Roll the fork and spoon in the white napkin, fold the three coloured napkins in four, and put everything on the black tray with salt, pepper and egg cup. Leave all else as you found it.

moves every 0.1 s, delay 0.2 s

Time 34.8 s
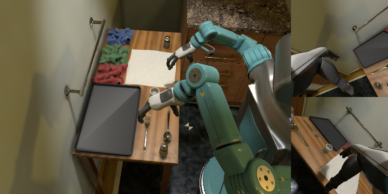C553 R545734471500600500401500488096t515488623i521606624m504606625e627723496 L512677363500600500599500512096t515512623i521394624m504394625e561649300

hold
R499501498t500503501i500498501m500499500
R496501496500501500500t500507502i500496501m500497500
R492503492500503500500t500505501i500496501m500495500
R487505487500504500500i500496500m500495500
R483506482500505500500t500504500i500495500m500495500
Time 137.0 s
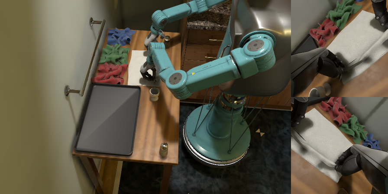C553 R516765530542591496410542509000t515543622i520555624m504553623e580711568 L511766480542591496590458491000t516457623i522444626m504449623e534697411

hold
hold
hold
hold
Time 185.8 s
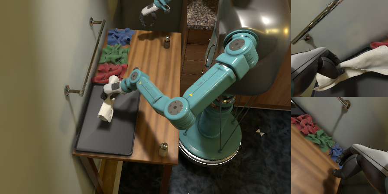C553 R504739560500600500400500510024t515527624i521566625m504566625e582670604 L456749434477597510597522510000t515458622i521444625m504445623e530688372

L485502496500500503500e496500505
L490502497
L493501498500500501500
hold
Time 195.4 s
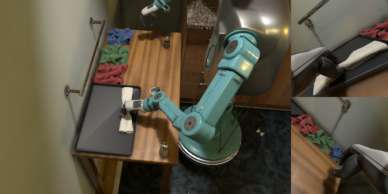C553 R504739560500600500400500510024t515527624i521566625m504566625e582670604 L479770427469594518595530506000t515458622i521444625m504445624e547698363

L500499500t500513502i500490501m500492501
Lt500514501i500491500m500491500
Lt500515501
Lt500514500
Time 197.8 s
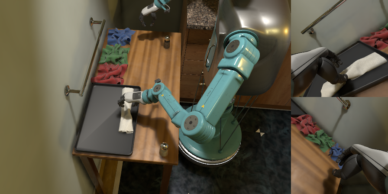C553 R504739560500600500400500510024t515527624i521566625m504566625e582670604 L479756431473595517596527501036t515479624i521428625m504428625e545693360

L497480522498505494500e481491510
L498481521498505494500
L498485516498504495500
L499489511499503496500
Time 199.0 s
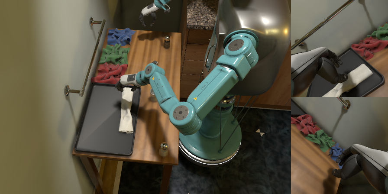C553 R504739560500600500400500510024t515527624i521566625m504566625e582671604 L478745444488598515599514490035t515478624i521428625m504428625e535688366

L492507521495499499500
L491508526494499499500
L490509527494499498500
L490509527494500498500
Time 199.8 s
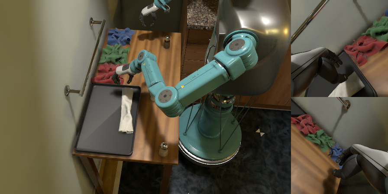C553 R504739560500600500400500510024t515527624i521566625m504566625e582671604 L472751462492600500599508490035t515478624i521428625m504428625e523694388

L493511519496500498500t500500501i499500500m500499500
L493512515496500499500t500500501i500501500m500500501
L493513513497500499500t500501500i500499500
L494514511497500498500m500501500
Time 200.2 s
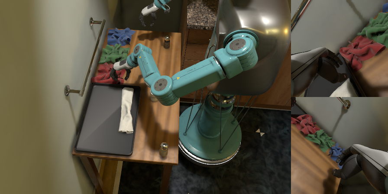C553 R504739560500600500400500510024t515527624i521566625m504566625e582670604 L468755471495600492599504491033t515477625i521429625m504428625e520695402

L495514510497500498500
L495513509497500499500
L496513508498500499500
L497511505
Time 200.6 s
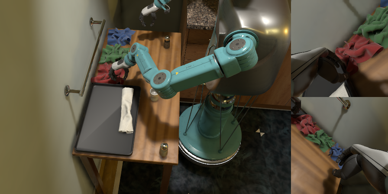C553 R504739560500600500400500510024t515527624i521566625m504566625e582670604 L466761475498599488600501490033t515477624i521429625m504429625e519697411

L498510502
L499509500
L500509500
L500509501
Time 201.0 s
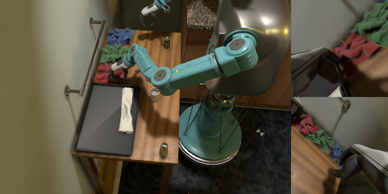C553 R504739560500600500400500510024t515527624i521566625m504566625e582670604 L465766477499599486600500491033t515477624i521429625m504429625e520699417

L500508500
L500506500
L500504500
hold
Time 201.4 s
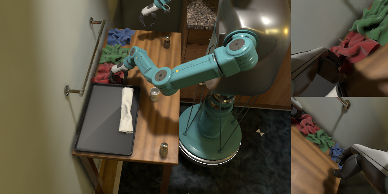C553 R504739560500600500400500510024t515527624i521566625m504566625e582670604 L465769477499599486600500491033t515477624i521429625m504429625e521700418

hold
hold
L500502499
L500506499
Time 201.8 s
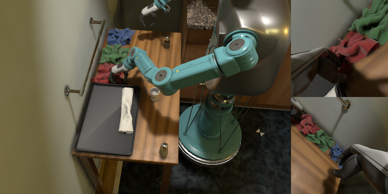C553 R504739560500600500400500510024t515527624i521566625m504566625e582670604 L465770477498599486600500491033t515477624i521429625m504429625e521700418

L500507499
L500505500
L501505499
L501504499
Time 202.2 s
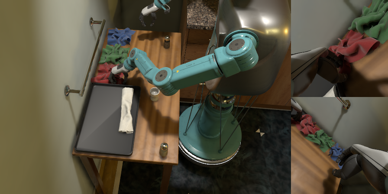C553 R504739560500600500400500510024t515527624i521566625m504566625e582670604 L465771477498599487600501491033t515477624i521429625m504429625e522701418

hold
L501503499
Lt500498500
Lt500493499i500503500m500502500
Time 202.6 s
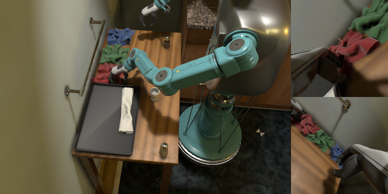C553 R504739560500600500400500510024t515527624i521566625m504566625e582670604 L465771477498599487600501491033t515477624i521429625m504429625e522701418

Lt501488498i500506499m500504499
Lt501488497i500508499m500505499
Lt501487497i500510498m500506499
Lt500492498
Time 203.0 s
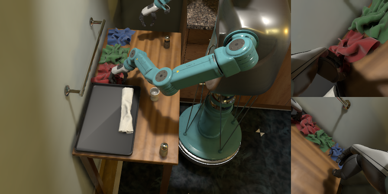C553 R504739560500600500400500510024t515527624i521566625m504566625e582670604 L465771477498599487600501491023t516469623i521432625m504432625e522701418

Lt501492498i500507498m500504499
Lt500496499i500504499m500503499
L500502500t500500501i500501500m500502500
L500502500t499504502i500499501m500500501
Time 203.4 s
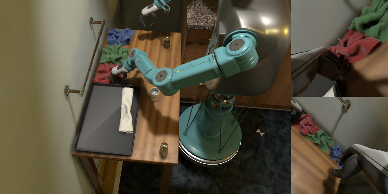C553 R504739560500600500400500510024t515527624i521566625m504566625e582670604 L465772477498599487600501491005t516459621i521441623m504437624e522701418

L500503500t499505502i500498502
Lt500504502m500500501
Lt500504501
L501503499t500505501i500496501m500500501
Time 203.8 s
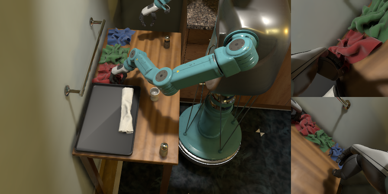C553 R504739560500600500400500510024t515527624i521566625m504566625e582670604 L465772477498599487600501491007t516462622i521442623m504438624e522701419

Lt500503501
Lt500498500i500498501m500501500
Lt500494499i500501500m500502499
L500502500
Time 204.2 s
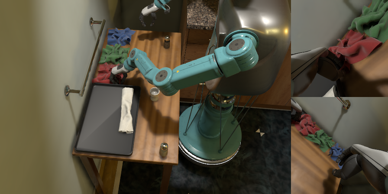C553 R504739560500600500400500510024t515527624i521566625m504566625e582670604 L465772477498599487600501490009t515464623i521441624m504438625e522701418

Lt501489497i500506499m500504499
L501503499t502483493i500511497m500506498
Lt502483493i500512496m500506498
Lt502484493i500512496m501506498
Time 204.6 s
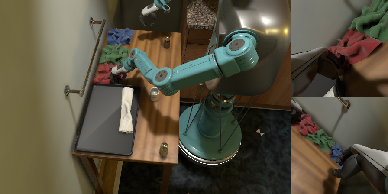C553 R504739560500600500400500510024t515527624i521566625m504566625e582670604 L464772477498599487600501491000t516457622i521443624m504441624e522701418

L501503500t502484493i499513495
hold
Lt502483492m500504498
Li499514494
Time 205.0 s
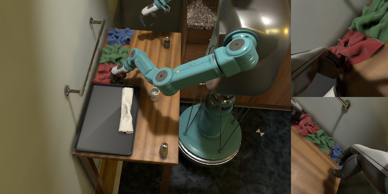C553 R504739560500600500400500510024t515527624i521566625m504566625e582670604 L465771477498599487600501491000t516456622i521443624m505445623e522701418

hold
hold
L501500499
L503496499
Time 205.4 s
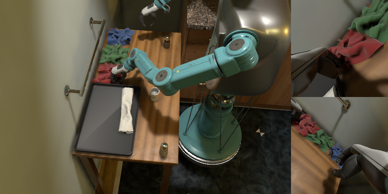C553 R504739560500600500400500510024t515527624i521566625m504566625e582670604 L465771477498599487600501491000t515456622i520443624m504446623e522701418

L504489500499500499500
L506482501t502486494i500512496m500503499
L509478501t501493498i500508498m500501500
L512477500501500500500t501496499i500506499m500499501
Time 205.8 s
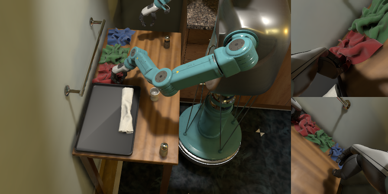C553 R504739560500600500400500510024t515527624i521566625m504566625e582670604 L466768477499599486600500491000t515455622i520443624m504446623e521701417

L515477499t501494498i500507498m500501500
L517478499502500499500t501491497i500509497
L518479499502500499500t501488495i500511496m500503499e497493487
L518479498502500499500t502485494i499512495m500504498
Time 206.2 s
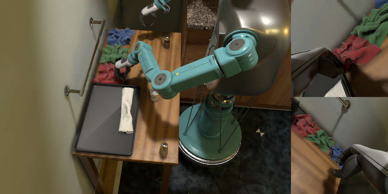C553 R504739560500600500400500510024t515527624i521566625m504566625e582670604 L472759477499599487600500490000t516456622i521443625m504445624e520699412

L519479499502500499500t502483492i499514494m500505498
L519479499502500499500t502481491i499515493
L519481498502500499500m500505498
L520482497502500500500
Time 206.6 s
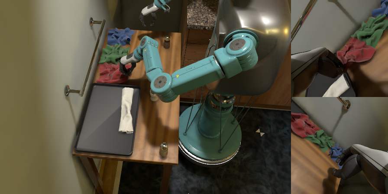C553 R504739560500600500400500510024t515527624i521566625m504566625e582670604 L479750477499600491600500490000t516456622i521443625m504446624e520696407

L522483497502500500500
L523485497502500499500
L524486497502500499500
L524486496502500499500e500498494
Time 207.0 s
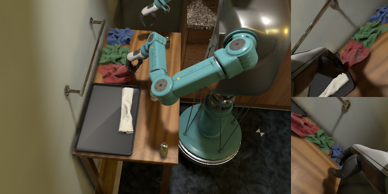C553 R504739560500600500400500510024t515527624i521566625m504566625e582670604 L488742475499600494600500490000t516455622i521443625m504447624e520696403

L524486496502500499500t502484492i499514494m501504498e500497495
L524487496502500500500t502481492i499516494e501499496
L522488497e501500497
L518490497501500499500t501488495i498511496m500502499
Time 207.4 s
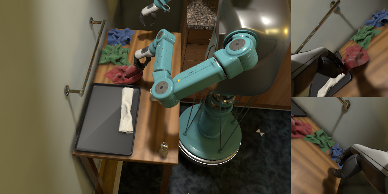C553 R504739560500600500400500510024t515527624i521566625m504566625e582670604 L498736474500600497600500490000t516455622i522443625m504447624e520695400

L513493499501500499500t501490496i497510496
L508496499t500494498i497508497m500501500
L504498500
hold
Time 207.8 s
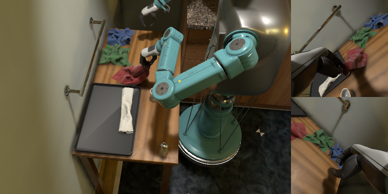C553 R504739560500600500400500510024t515527624i521566625m504566625e582670604 L505733473500600499600500490000t515455622i522443625m504446624e521696399

Lm500502499
hold
hold
hold
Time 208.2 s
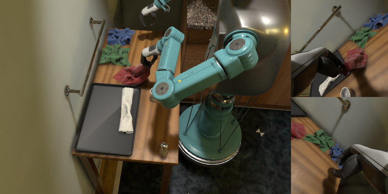C553 R504739560500600500400500510024t515527624i521566625m504566625e582670604 L506732473500600499600500490000t515455623i521443625m504446624e521696399

hold
hold
R499501498500498500500
R499503495500496500500t500499500i500501500m500501500
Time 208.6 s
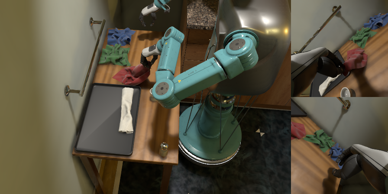C553 R504739560500600500400500510024t515527624i521566625m504566625e582670604 L506732473500600499600500490000t515455623i521443625m504446624e521696399

R498506490500492500500
R497507486500488500500t500498500i500502500m500502500
R496509482500485500500
R495510479500483500500t500497500i500502500m500503500e487500495
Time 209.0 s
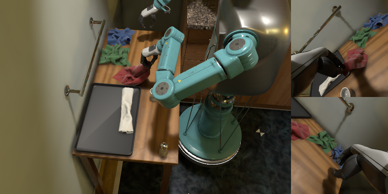C553 R504741557500600500400500501026t515527624i521567625m504567625e581671604 L506732473500600499600500490000t515455623i521443625m504446624e521696399

R495511479500482500500i500502500m500502500
R495510479500482500500t500497500i500503500m500503500
R495511479500482500500i500502500
R495511478500482500500t500497500i500502500m500502500
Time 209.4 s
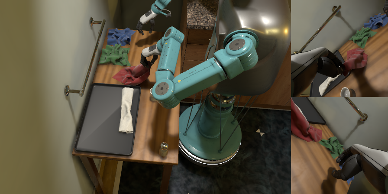C553 R501745548500600500403500477031t515524624i521570625m504570625e576671602 L506732473500600499600500490000t515455623i521443625m504446624e521696399

R495511478500482500500
R495511478500482500500t500498500i500502500m500502500
R495511478499482500500
R495512478499482500500t500499500e477495485
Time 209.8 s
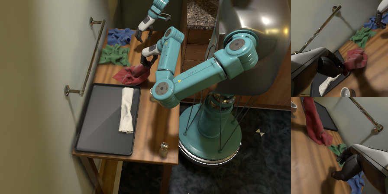C553 R499750539500600501412500452036t515521624i521572625m504572625e569672598 L506732473500600499600500490000t515455623i521443625m504446624e521696399

R495512478500482500500i500501500e476495483
R495512477500482500500
R495512476500482500500
R494512476500482500500
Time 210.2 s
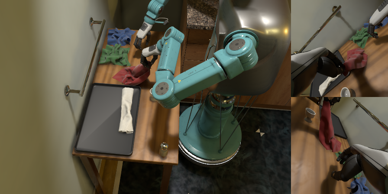C553 R497755530500600500428500431038t515520624i521574625m504574625e560671592 L506732473500600499600500490000t515455623i521443625m504446624e521696399

R494512475500482500500
R495512476500483500500
R495511478500484501500
R496510481500486501500
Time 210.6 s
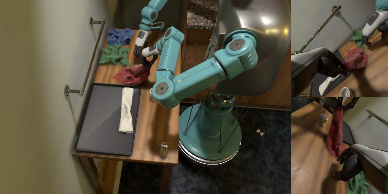C553 R495760520500600500448500415038t515520624i521574625m504574625e552674583 L506732473500600499600500490000t515455623i521443625m504446624e521696399

R497507486500490500500
R498504491500494500500
hold
R500501499500499500500
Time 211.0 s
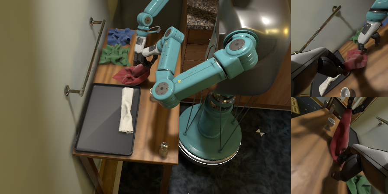C553 R493764512500600500463500407038t515520624i521574625m504574625e548682576 L506732473500600499600500490000t515455623i521443625m504446624e521696399

hold
hold
hold
hold
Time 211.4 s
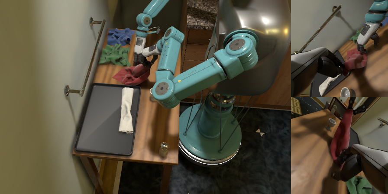C553 R493764512500600500465500406038t515520624i521574625m504574625e548683575 L506732473500600499600500490000t515455623i521443625m504446624e521696399

hold
hold
hold
hold
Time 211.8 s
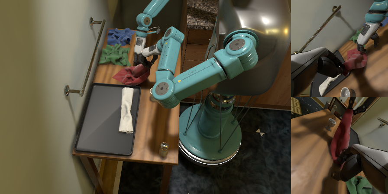C553 R493764512500600500465500406038t515520624i521574625m504574625e548683575 L506732473500600499600500490000t515455623i521443625m504446624e521696399

hold
hold
hold
hold
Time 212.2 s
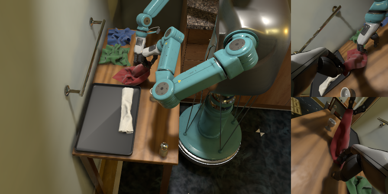C553 R493764512500600500465500406038t515520624i521574625m504574625e548683575 L506732473500600499600500490000t515455623i521443625m504446624e521696399

hold
hold
hold
hold
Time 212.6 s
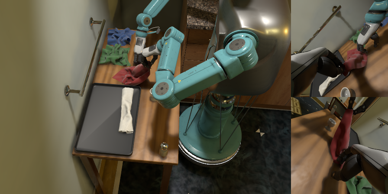C553 R493764512500600500465500406038t515520624i521574625m504574625e548683575 L506732473500600499600500490000t515455623i521443625m504446624e521696399

hold
hold
hold
hold
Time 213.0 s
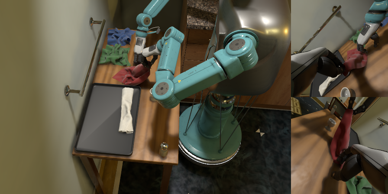C553 R493764512500600500465500406038t515520624i521574625m504574625e548683575 L506732473500600499600500490000t515455623i521443625m504446624e521696399

hold
hold
hold
hold
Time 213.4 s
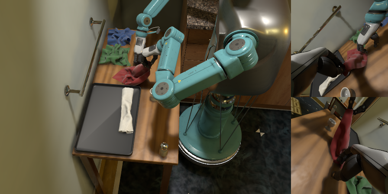C553 R493764512500600500465500406038t515520624i521574625m504574625e548683575 L506732473500600499600500490000t515455623i521443625m504446624e521696399

hold
hold
hold
hold
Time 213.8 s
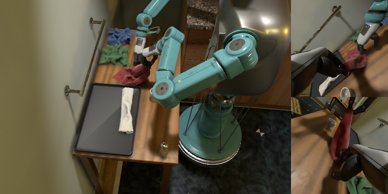C553 R493764512500600500465500406038t515520624i521574625m504574625e548683575 L506732473500600499600500490000t515455623i521443625m504446624e521696399

hold
hold
hold
hold
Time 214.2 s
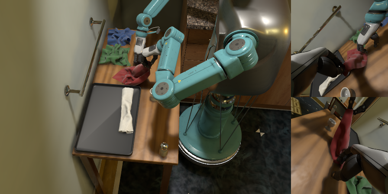C553 R493764512500600500465500406038t515520624i521574625m504574625e548683575 L506732473500600499600500490000t515455623i521443625m504446624e521696399

hold
hold
hold
hold
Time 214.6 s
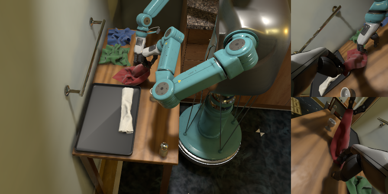C553 R493764512500600500465500406038t515520624i521574625m504574625e548683575 L506732473500600499600500490000t515455623i521443625m504446624e521696399

hold
hold
hold
hold
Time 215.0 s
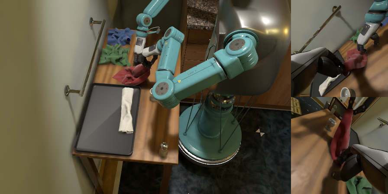C553 R493764512500600500465500406038t515520624i521574625m504574625e548683575 L506732473500600499600500490000t515455623i521443625m504446624e521696399

hold
hold
hold
hold
